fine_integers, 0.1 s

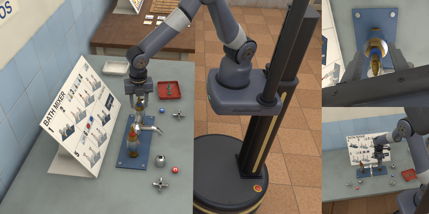R 495 209 950, 0 0 -100, -99 -17 0, 47. Base. Camera 429 1111 1732, -2 -75 -66, -100 1 2
49517,20851,95030,24039,-20208,17,4685,0,0,0

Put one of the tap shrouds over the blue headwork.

49505,20899,97953,24033,-20233,28,4685,5,1,0
